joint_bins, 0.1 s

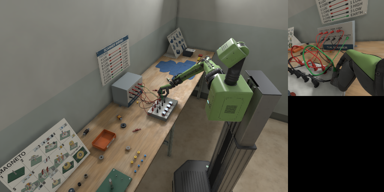R joints -41 77 82 28 119, 392 -459 46, 24 65 -72, 95 -31 3, 2, tips 20 33 107, 19 55 108, 6 45 62, -10 44 56. Torso joints 717. Base. Camera 439 855 1059, 7 -79 -61, -100 -8 -1

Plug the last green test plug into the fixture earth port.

128 127 129 127 127 0 128 128 128 128 128 128 128 128 128 128 128 128 128 128 128 128
